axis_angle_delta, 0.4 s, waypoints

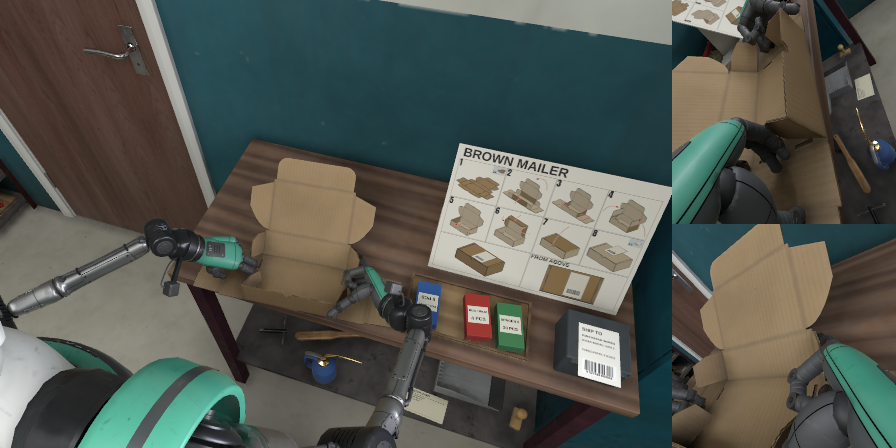R 496 -202 819, -18 91 -36, 98 17 -8, 96, tips 14 -30 114, 20 36 67, 4 154 101, -10 40 66, -21 39 60. L 458 31 797, 18 4 -98, -41 91 -4, 46, tips 13 -18 124, 22 -83 125, 6 -75 125, -10 -42 60, -22 -40 54. Base. Camera -8 -387 1737, 58 21 -79, 33 -95 -1

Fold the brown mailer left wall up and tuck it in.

right position: 0.2 0.1 -0.1; rotation: 0.12 -0.34 -0.93 0.3; gripper: 9.1; thumb: -0.1 0.1 0.1; index: 0.0 0.0 0.0; middle: 0.0 -1.8 1.6; ring: 0.0 0.0 0.0; little: 0.0 0.0 0.0
left position: -0.3 0.2 -1.5; rotation: 0.83 0.56 0.00 2.3; gripper: 4.7; thumb: 0.2 -0.1 0.0; index: 0.2 -0.5 0.1; middle: 0.0 0.0 0.0; ring: 0.0 0.0 -0.1; little: 0.1 0.0 0.1
base: 0.0 0.0 0.0
